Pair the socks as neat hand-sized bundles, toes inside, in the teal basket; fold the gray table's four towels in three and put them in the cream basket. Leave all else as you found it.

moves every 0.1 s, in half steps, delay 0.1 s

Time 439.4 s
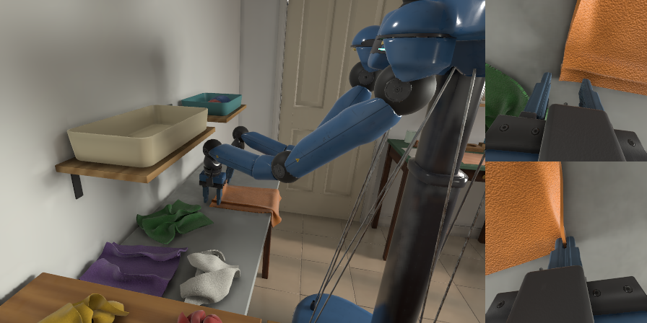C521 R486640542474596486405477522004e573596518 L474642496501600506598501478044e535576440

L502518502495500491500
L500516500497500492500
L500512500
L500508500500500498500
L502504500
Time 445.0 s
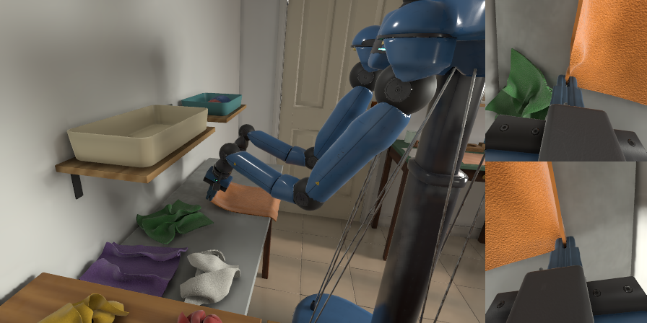C521 R483634546457590492411460520004e578599517 L471635493465590526589541480004e552594426

hold
R488500503501500506500 L486500504501500506500
R474502505503500512500 L473502507503500512500
R463506509504500516500 L461506509504500516500
R459506509504500518500 L457506507504500518500
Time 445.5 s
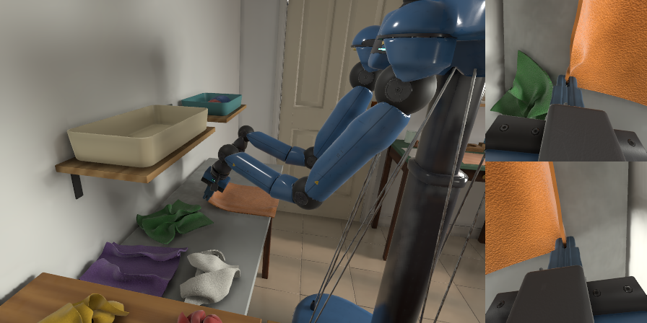C521 R476635547449586493415451519004e578598518 L464635494457586528585549480004e551593427

R471500508504502518500 L468500506504500518500
R490492503504502516500 L490492503504500518500
R514478496504500514500 L514478498504500516500
R529464492504500514500 L531466492504498514500
R537464491501500512500 L537464489501498512500
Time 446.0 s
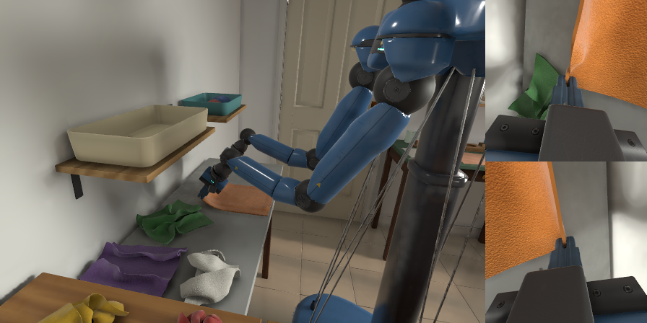C521 R477631547439579497422440518004e583601515 L465631494446579530578560483004e556596424

R537472491501500510500 L537470491501500510500
R537476491503500508500 L537476493501500508500
R539480491503500508500 L537480491501500508500
R539486491501500508500 L539486491503500508500
R539490491501500508500 L539492491503500508500
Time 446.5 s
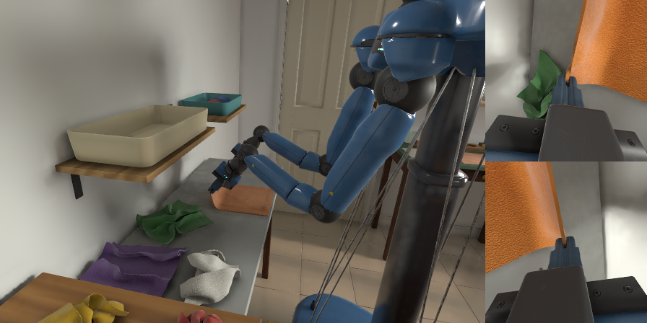C521 R488625545433574498427434517004e595604510 L475625492440574531573566484004e565601418

R539500489501500508500 L541500491501500508500
R541510491501500508500 L539510489501500508500
R539518491503500508500 L539518491503500510500
R537522491503500508500 L537522491503500510500
R533524492501500508500 L533524492501500508500
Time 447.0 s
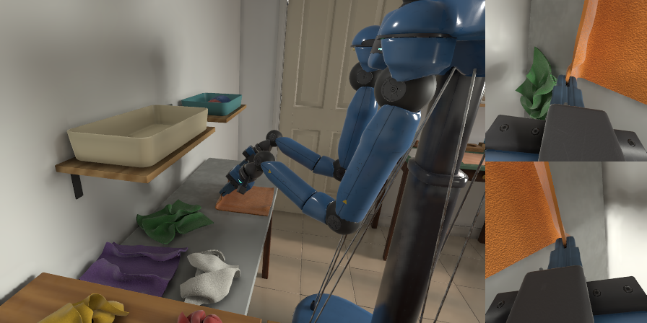C521 R498628542428569499432429515004e608606504 L486628489435568533568572485004e575604410

R529524492501500508500 L530524494501500506500
R528528495501500506500 L528528495501502506500
R526532495501500506500 L525532493501502506500
R524532495 L524532495503500506500
R519530494502500504500 L520528496
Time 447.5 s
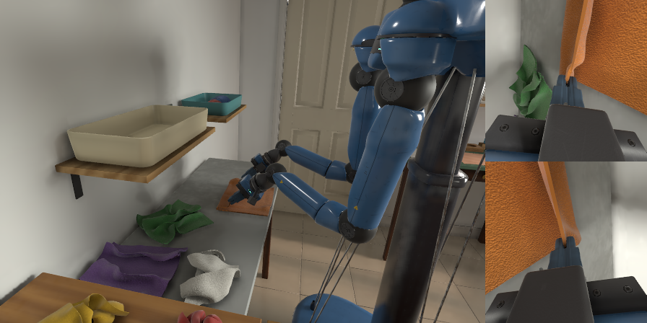C521 R506636541424565500436425515004e618606498 L494636488431564534564576486004e582606404

R514522496 L516524496500500502500
R510516497500500502500 L510516499500500502500
R506508499 L504508500500500502500
hold
hold
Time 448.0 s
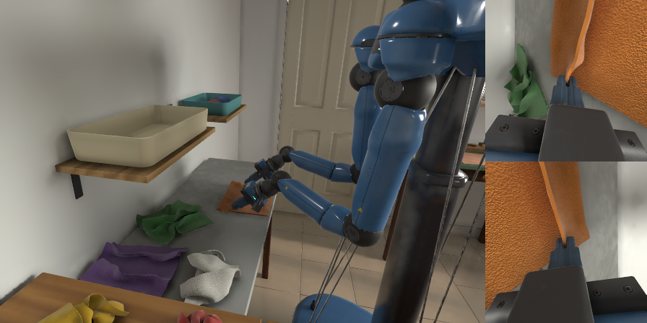C521 R508640540423564500437424514004e620606496 L496640487430563534563577486004e583606402

hold
R500498500500500500505 L500498498500500500510
L502498498500500500505
R502498500500500500510 L502500500500500500510
L504498500
R504500500500500500516 L504498500500500502510
R506498497 L506498499
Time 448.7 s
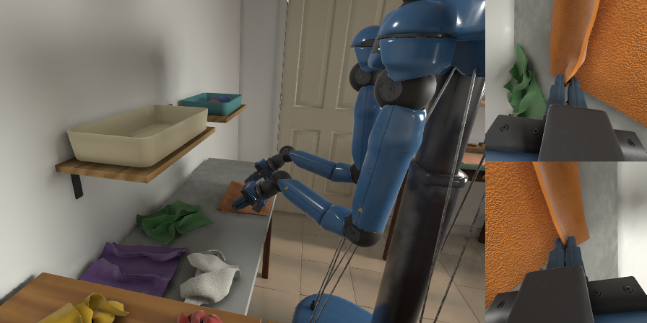C521 R509640540423564500437424514019e621606496 L497640487430563534563576486010e584606402

R510494497500500500504 L508494499500500500507
R512490497500500498500 L512490497500500498500
R518484496499500494504 L518484496497500494504
R524478495499500492500 L524478495497498492500
R528480495499502490504 L528478495497498490504
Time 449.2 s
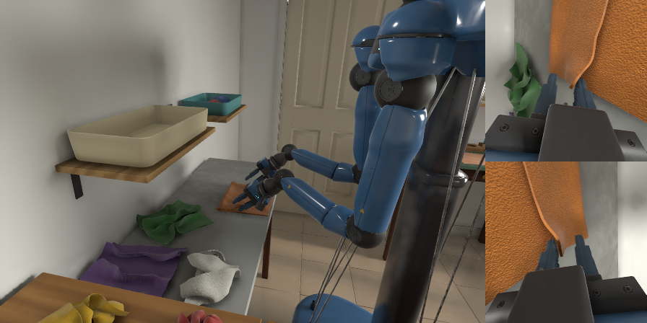C521 R512637539425566500435426515028e623605494 L500637486432565533565575485028e585606400

R528484495499502488500 L527484493497498488500
R525490493498500486503 L526490495494498487500
R524498495498500484500 L524498497494500485500
R522502497498502482500 L524502497494500483505
R522502497497502478500 L524502497494498481500
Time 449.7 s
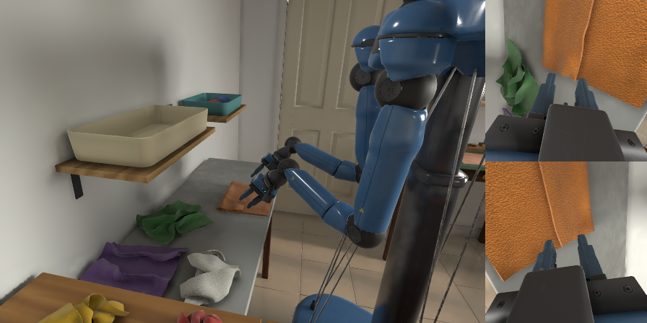C521 R520634537434575500426435517035e623605494 L508634484440575529574565483037e584606401

R524502497497500476505 L526502499493498479500
R526504497497502474500 L528504499491498475500
R526504497497502474500 L526504497491498475505
R524504499497502474500 L526504497491498475500
R524504499495502472504 L526504499491500475500
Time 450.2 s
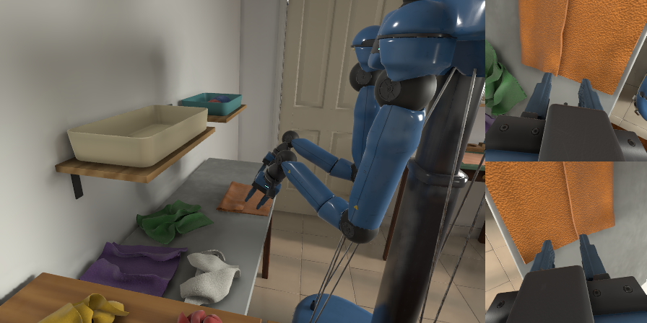C521 R526635537453588499413454519040e619606497 L515635484457588522586547480042e581605407

R522504497495500474500 L524502501493500475500
R524506497497500474500 L524506499491498475500
R526510497499500474500 L526512499489498475500
R526518497501502474500 L528518499489498475503
R526524497501502474500 L528522499489498475500
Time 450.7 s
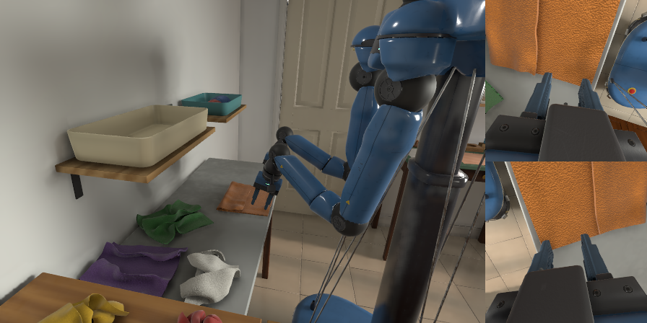C521 R534638536478598497405479522044e613606501 L523638484482598512595521478042e576604413

R522522497499500476500 L524522499491500479500
R516518498500500482500 L516518500494500485500
R510512499499500490500 L510512501495500491500
R504504500500500496500 L504504500498500496500
hold
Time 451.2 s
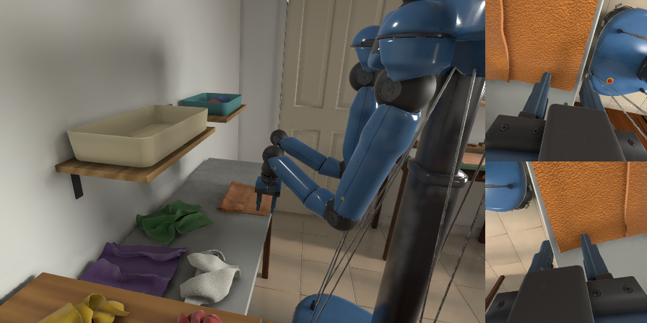C521 R538642536492600496403493522044e610606502 L527642484494600506597507478045e574603416

hold
R500500498
hold
hold
hold
R502506500 L500506500
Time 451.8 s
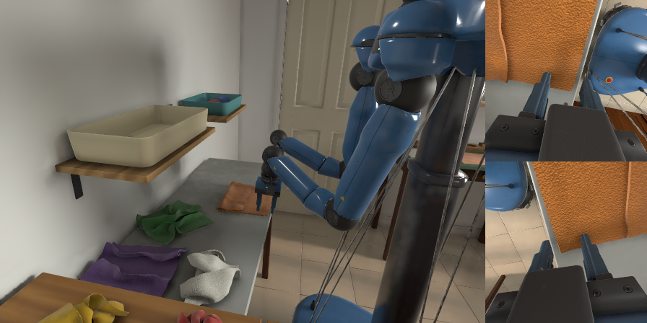C521 R538642535492600496403493522044e610606502 L527642484494600507597507478045e574603416

R502514500500500498500 L500514500500500498500
R500516500 L500516500
R498514500500500498500 L500514500500500498500
R500508500 L500510500
hold
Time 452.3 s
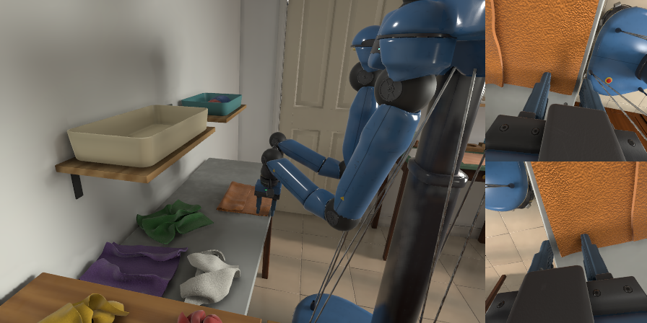C521 R538646536494600496403495522043e610606502 L527646484496600506597506478045e574603416

R500502500
hold
R500502500500500498489 L500504500500500498488
R498502500 L498504500
R494502501498500498478 L494504501500500498477
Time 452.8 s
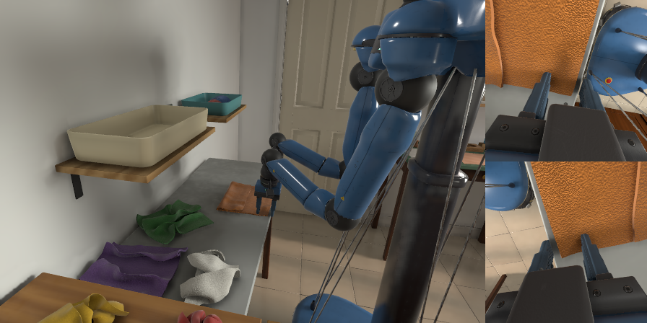C521 R538646535494600496403495522043e610606502 L526645484495600506597506478038e574603416

R490502503 L492504501
R488502503500500498471 L490504501500500496490
R488502503 L486504504500500498490
R488504503500500498494 L488506503498500498493
R488504503500500498495 L490506501500500498494
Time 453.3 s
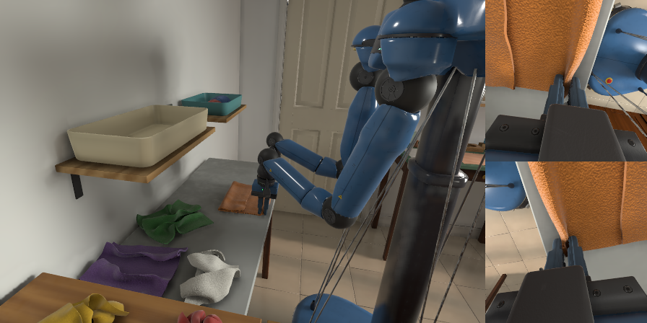C521 R535645536495600496402496522004e607606504 L523645485497600506597504478005e572602418

R492504501 L492506501500500498500
R494504501 L494506501
hold
L498506500500500500490
hold
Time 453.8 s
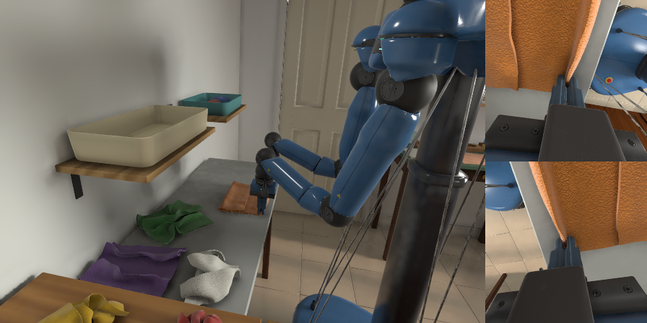C521 R534645536495600496402496522004e606606504 L523645485497600506597504478005e571602418

hold
hold
R496496500501500506500 L496498498500500504500
R492486501501500512500 L494488499503500510500
R490476501502500514500 L494476501504500514500
R490466501504500514500 L494468501504500514500
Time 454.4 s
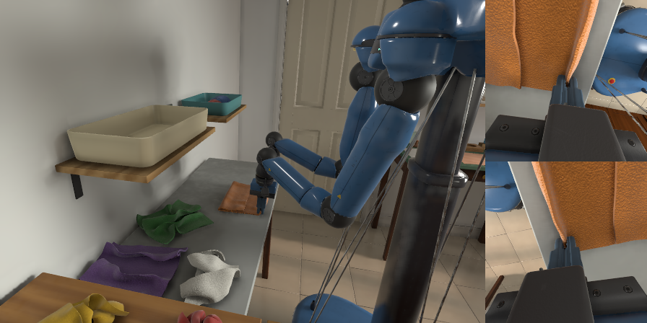C521 R532643537489599497403489522004e608606504 L522643485491599508597511478005e573603417

R490464503503500512500 L492466501501500512500
R486468504501500508500 L486466502501500510500
R478470505500500504500 L479468507
R470470506500500504500 L471470508500500504500
R469476508 L468476506
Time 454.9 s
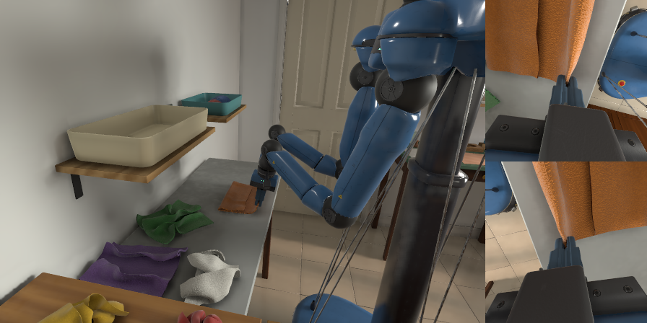C521 R528634537482598499404483522004e604606505 L518634486484598509596518478005e571602419

R469482508500500500500 L468482506
R466486506500500496500 L467486508500500498500
R465490506499500494500 L465490508500500496500
R465494508499500494500 L465496508499500494500
R465498508497500494500 L465500508499500492500
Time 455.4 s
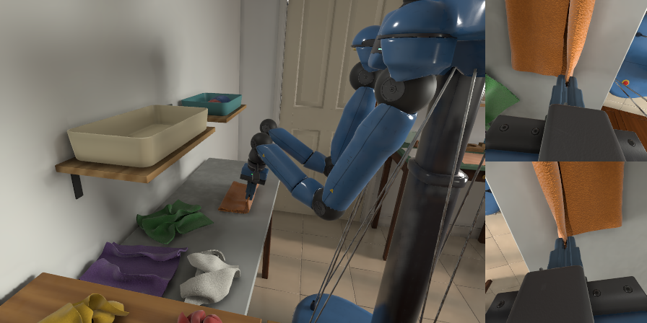C521 R518630540485599498403486522004e593604510 L508630488487599508596515478005e564599425

R465506508497500490500 L467504508497500490500
R467512508499500488500 L466510506497500488500
R471514508499500488500 L468516506499500488500
R472516505496500486500 L472518505498500486500
R474518505496500486500 L477518507496500486500
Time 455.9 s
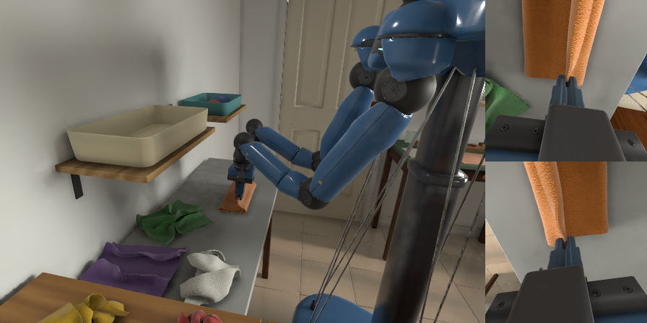C521 R510633542495600496402496522004e581600515 L499633490497600506597504478005e554593431

R476520505496500486500 L476518505496500486500
R480520504496500486500 L480518504498500486500
R482518504498500486500 L482518504498500486500
R486514504499500488500 L486514502497500488500
R492508501499500492500 L492510501497500492500
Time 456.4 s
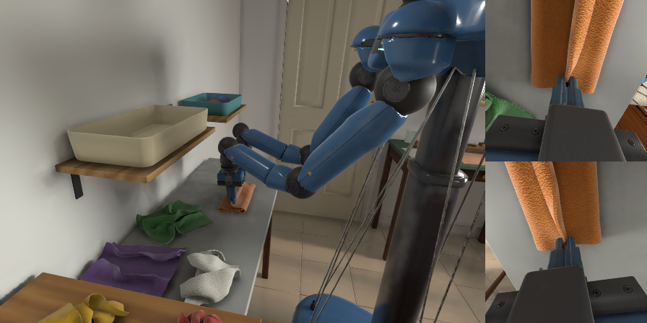C521 R504638543509599493403510522004e571595518 L494639491510599503597491478004e545586435

R496504500 L498504502500500496500
L500500500
hold
hold
R500500500500500500503 L500500500500500500510
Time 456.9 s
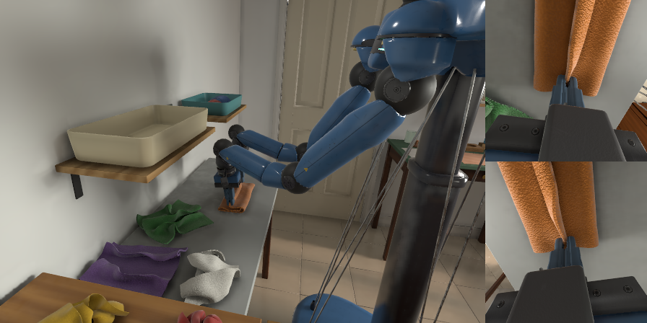C521 R503639543511599492403512522004e570595518 L493640491512599503597489478004e544586436

R500500500500500500507 L498500500500500500507
R498500500
R498500500500500502513 L498498500500500500513
R496498500 L496498500
R496498500500500502505 L496498500500500502511
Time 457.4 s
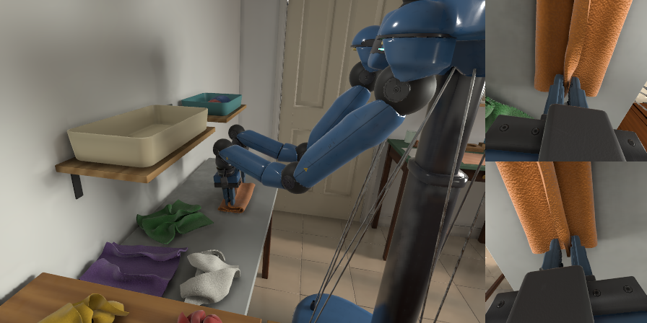C521 R502639543510599493403511522022e570595518 L492640491512599503597489478011e544585436

R494500501 L496500500
R494500501500500502500 L494500503500500502512
R492498503 L490500503
R490498503500500502503 L490500503500500502500
R486500504500500504500 L488500501500500504500
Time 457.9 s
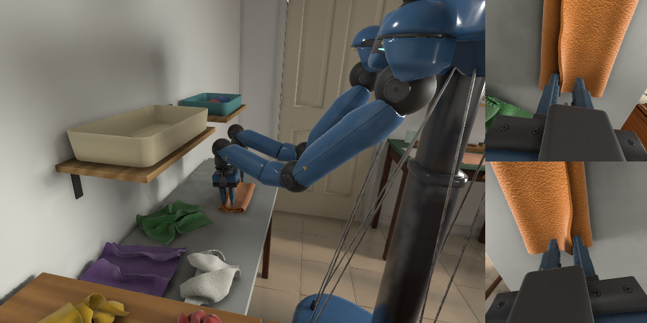C521 R500639544508599493403510522025e569594519 L490640492510599503597491478023e543584437

R484500502501500506500 L484498502501500506504
R486498502501500506500 L484498502503500506500
R488498503503500506503 L486500504503500506500
R492500503503502506500 L492500503501498506500
R496498500501504508500 L496496500503496508504
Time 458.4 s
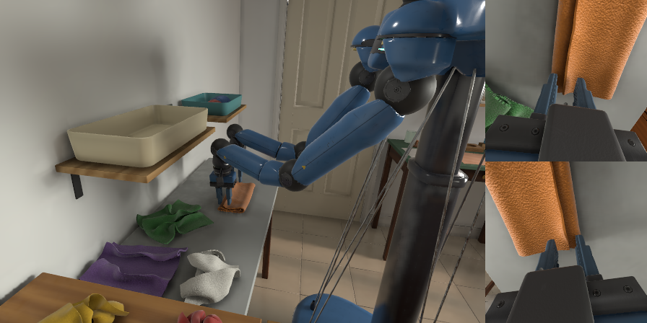C521 R497639545503600494403504523028e568594519 L486640493504600504598497479031e543584437

R498492500499508512500 L498492500505492509500
R500486500500514514505 L500488498505486511500
R502482500500518516500 L502482498506482515500
R502482502500520518500 L502480498508480517504
R502484502500520520500 L502482498510480519500
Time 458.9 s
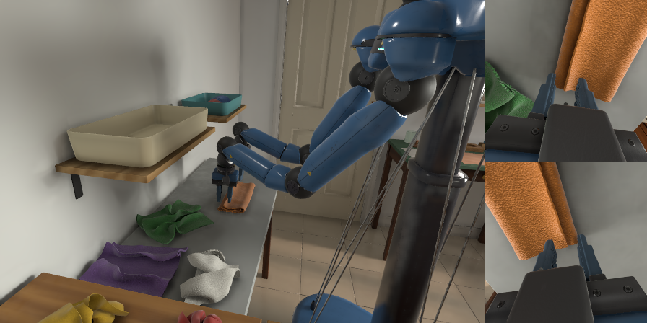C521 R497635545486599495408489537033e575597517 L486635492489599511599511494035e549590433

R502484502498520520503 L502486498508480519500
R504490500498522514500 L504492498508478513500
R504496500495524509500 L504496498509478505500
R504500500493524505500 L504500498508476499500
R506500499490526501500 L504500498510472497504
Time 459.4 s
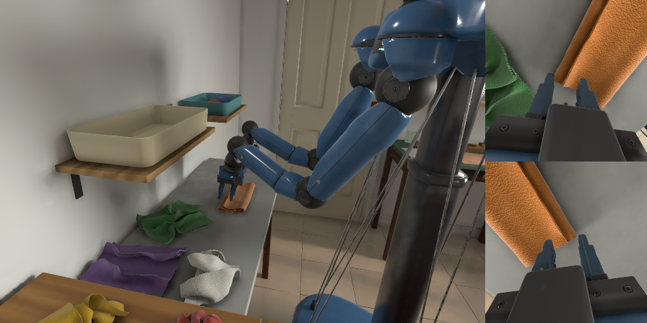C521 R498634545475597495420482557036e581600516 L487634492479597515597518517035e555594428

R506500499488528501500 L506500497510470497500
R508500499488530501503 L507500495509470495500
R510500499488532499500 L510500497511470495500
R508500499488532499505 L510500497512468497500
R508500497488532501500 L507500495511468495500
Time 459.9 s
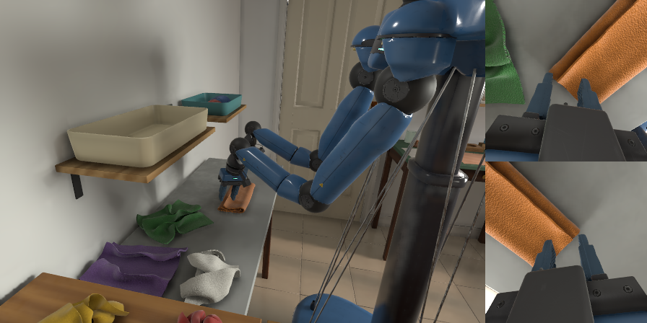C521 R500634545473596492441490580041e584601515 L489634491478596518588511547039e557596426

R508500499488532501500 L508500497511468495503
R508500499488532499500 L506500497512468497500
R508500499488532499500 L508500497512468497500
R508500499488532501500 L507500495511468495500
R508500499488532501503 L507500495511468495500
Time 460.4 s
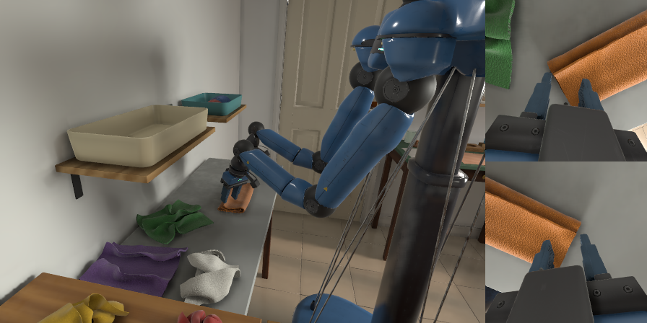C521 R502634544469595490469500595044e587602515 L491634490476595522569500572042e560598423

R508500499488530501500 L508500497511470495500
R508500499488530501500 L508502497509470495503
R506500499488528499500 L506500497510472497500
R506500499490526499500 L506500497510474497504
R506500499492524501500 L506500497510476497500
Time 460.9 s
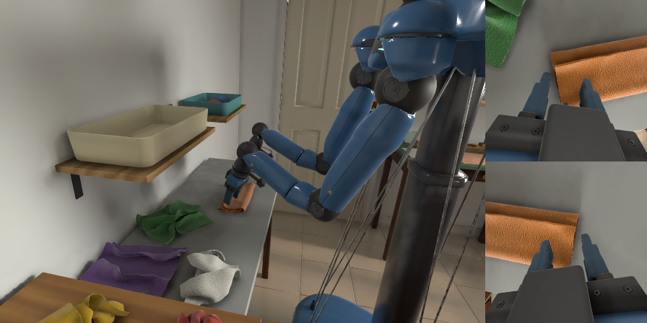C521 R504634544466593489496511599044e590603514 L493634489474593525547490588046e563600420

R506500497492522501503 L506500497508478497500
R506500497492520501500 L506500497506480497500
R504500500494516501504 L504500498506484497500
R502500500494514501500 L504500498506486497503
R502500500496512500505 L504500498504488498500
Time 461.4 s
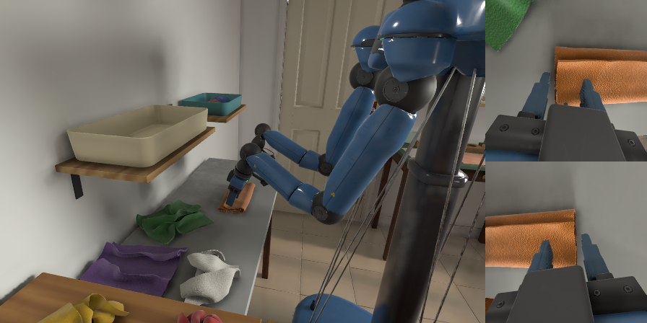C521 R505634544463592489512517598049e592604513 L494635488472593526531483594049e565601419

R502500500498508500500 L502500500502492500500
R502498500498504500500 L500498500502496500500
hold
L500500500
hold
R500500500
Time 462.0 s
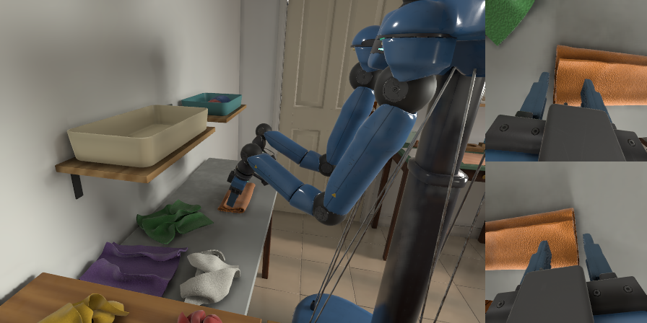C521 R505634544463592489515518597049e593604512 L494635488472592526528482594049e565601418

R500502500500500498500 L502500500
R502510500499500492500 L502510498499500492500
R504520498496500484500 L500520498496500484500
R502528498496500482500 L498528500496500482500
R502532500496500484500 L496532500496500484500
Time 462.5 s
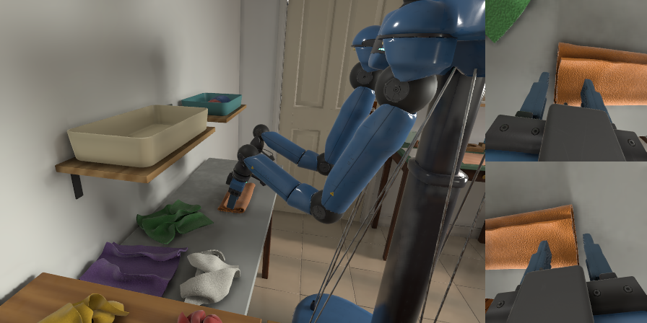C521 R506639544473595486517519597049e590603514 L494640488482595524526482595049e562600420

R502528500497500488500 L498528498497500488500
R502520498499500492500 L502520498499500492500
R502516498499500494500 L502514500499500494500
R500510500 L500510500
R500506502 L500506500
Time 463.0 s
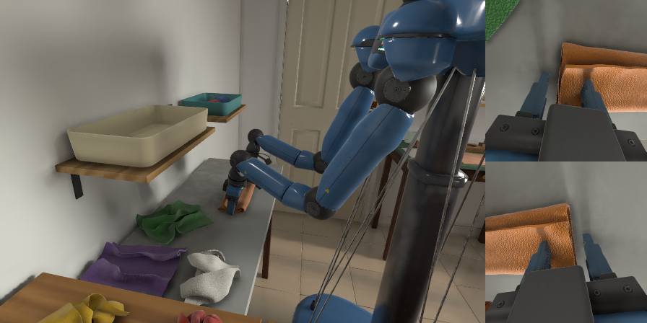C521 R506644543479597485518519596049e587602515 L494644488487597522525481595049e560598422

hold
hold
R500502498498500500491 L500504502502500498491
R500502496494500501481 L502504504506500497481
R499502494492498501500 L503504506508502499500
R499504490490498501471 L503506510510502499471
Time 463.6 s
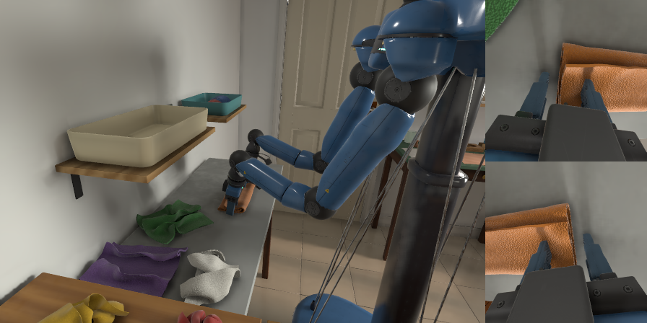C521 R506644543478596482518522596034e587602515 L494644488489596525526478594034e560599421

R497502492490498501500 L501504510510502497500
R497500492490498503490 L501502508510502497490
R497502490492498503500 L501502510508500499490
R499504490492498501494 L503504508508500499492
R497504492492498501494 L501504506508502497492
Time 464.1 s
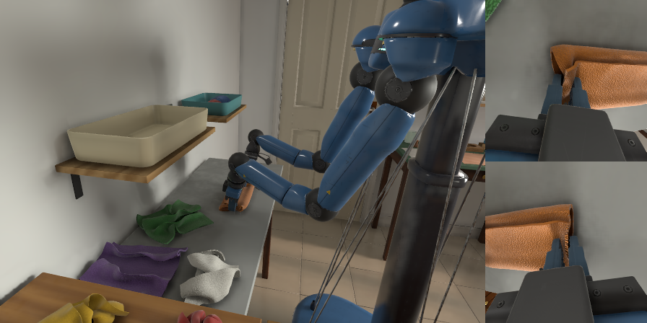C521 R505643541477594474516530594009e586602516 L495644491490594533526470592014e560599420

R499508494492500501500 L500506504506502497493
R500508496 L500506504502500500493
R500508496 L500504502500500500493
L500504502
hold
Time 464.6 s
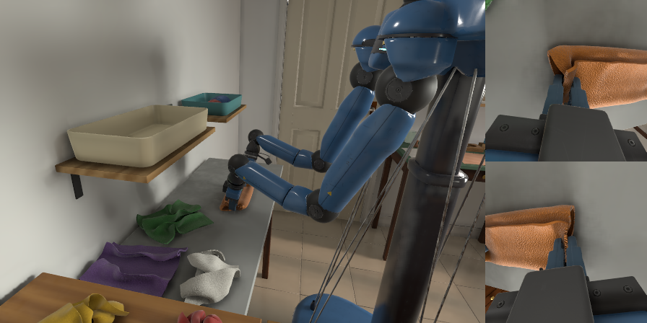C521 R505643540476593470515534593008e586602517 L495644492492593537526467590014e560599419

R500506498 L500504500500500500500
R502498496498498502500 L500496500502500502500
R503488496497498504500 L500486498504502503500
R505478495497500506500 L500476496504502503500
R505470495497500506500 L501468494504500503500
R505466491499498508500 L503466488505500505500
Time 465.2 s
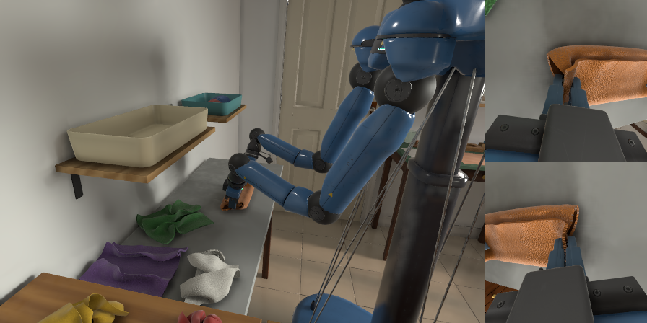C521 R506640539473591468514536592006e588602516 L495640491490591540528464589013e562600417

R506466485501498508500 L502466482503500508500
R505466477501500508500 L503466477501500508500
R503466473501500508500 L503466475501500508500
R503468473501500508500 L503470473501500508500
R503472473501500506500 L503474475501500508500
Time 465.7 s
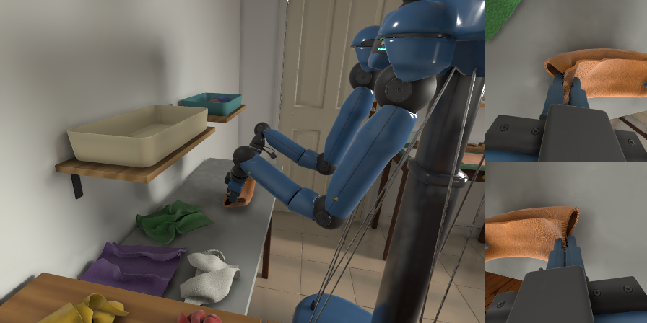C521 R507629533466589469510536593006e592604513 L496630485483589542531464588013e566602413

R502480480500500504500 L504480481
R500486486500500504500 L503486488500500502500
hold
hold
L500500500
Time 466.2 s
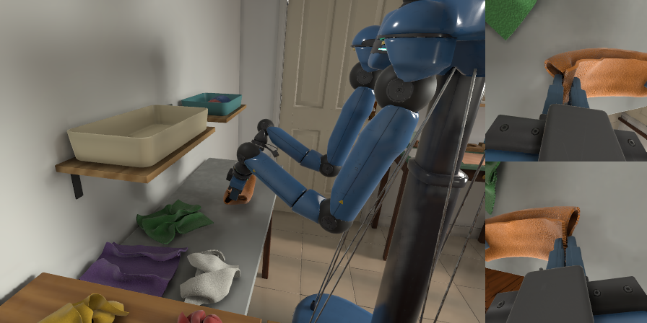C521 R507626530464588470509536593006e593604512 L496626482481588543531465588013e567603412

hold
hold
R500492500 L500494500
R500482500e498486500 L500482500e500486500
R500472500e500470500 L500470500e500470500
R500462500e500460500 L502462500e502460500
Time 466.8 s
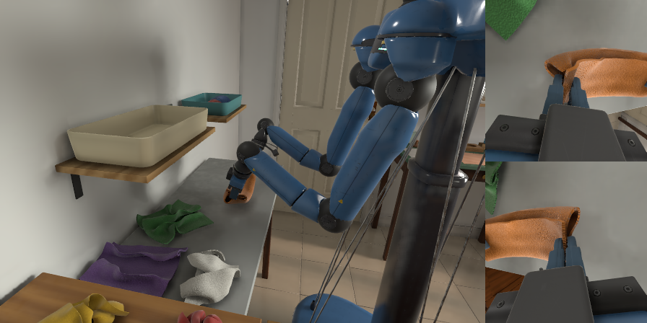C521 R507623530464588470509536593006e593601512 L496624482481588543531464588013e567600412

R502454500e498458500 L502454500e500458500
R502446500e496458502 L500448500e498458502
R500452500e498460502 L500452500e498460502
R500460500e498460500 L500458500e500460500
R500462500e500460500 L500460500e502460500
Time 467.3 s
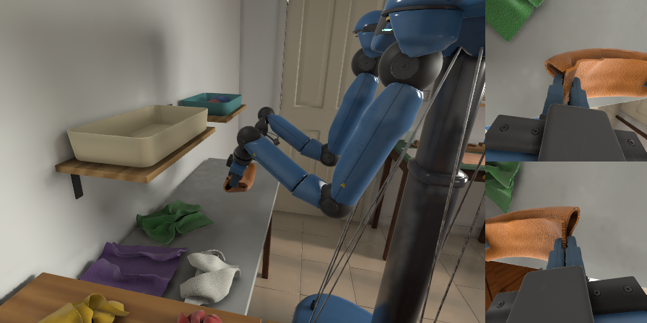C521 R507610530464588470509536593006e593589512 L496610482481588543531465588013e567588412

R500458500e500460500 L500460500e500460500
R500460498e500460500 L500462500e502460500
R500460498e500460500 L500460500e502460500
R502460500e500460500 L502458498e502460500
R502460500e500460500 L500458498e502460500
